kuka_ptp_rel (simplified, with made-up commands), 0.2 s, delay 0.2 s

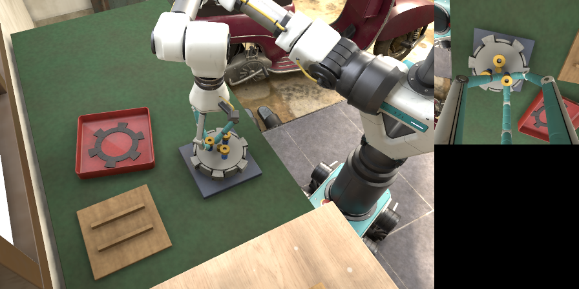R joints -6 109 42 116 -67 97 -103, 455 -317 98, 0 0 -100, 78 -62 0, 16, tips 0 -14 198, 13 7 199, -12 8 199. Torso joints 130. Camera 817 47 787, -43 -40 -81, -70 72 2

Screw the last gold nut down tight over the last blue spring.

PTP_REL {A1 0.46, A2 0.26, A3 -0.84, A4 0.06, A5 0.10, A6 -0.42, A7 18.24}
GRIP(41.1)
SET_torso({t1 0.8})
